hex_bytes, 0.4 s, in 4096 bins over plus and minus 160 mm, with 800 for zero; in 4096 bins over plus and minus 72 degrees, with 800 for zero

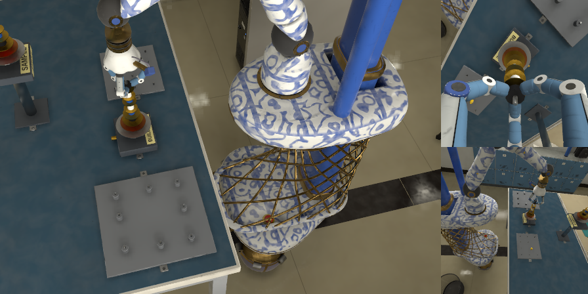R -214 1011 900, 0 100 0, -91 0 -42, 18, tips 0 -16 131, 16 7 131, -14 8 131. Base. Camera 2028, 3 82 58, 100 -3 0

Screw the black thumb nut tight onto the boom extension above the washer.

7FC7FE7FA802801D45FB08008008008008038007F3804810800800800
